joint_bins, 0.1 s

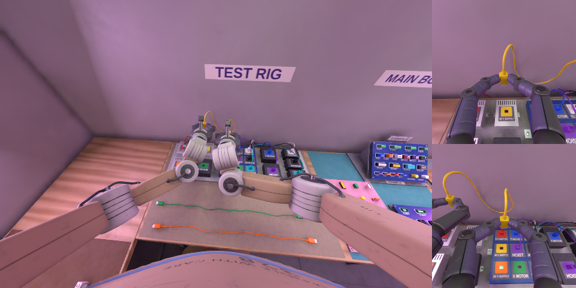R joints 47 -4 -85 75 70 -72 110, 556 -55 1040, 88 -11 -45, -12 -99 2, 10, tips 0 -13 145, 0 13 146. L joints 39 0 -65 71 40 -45 117, 617 56 1040, 95 -6 -32, -6 -100 -1, 10, tips 0 13 145, 0 -13 146. Torso joints 622. Base. Head 0 48. Camera 96 0 1489, 67 0 -75, 0 -100 0

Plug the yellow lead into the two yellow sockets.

127 128 128 128 127 129 128 0 128 128 128 128 128 128 128 128 128 127 128 129 128 0 128 128 128 128 128 128 128 128 128 128 128 128
